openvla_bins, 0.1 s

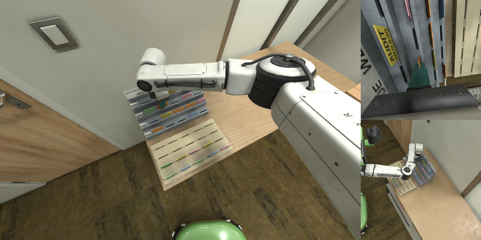R -89 -79 594, 0 47 88, 44 79 -43, 1. Base. Head -4 62. Camera 596, 0 -47 -88

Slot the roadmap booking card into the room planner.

128 128 129 128 128 128 43 128 128 128 128 128
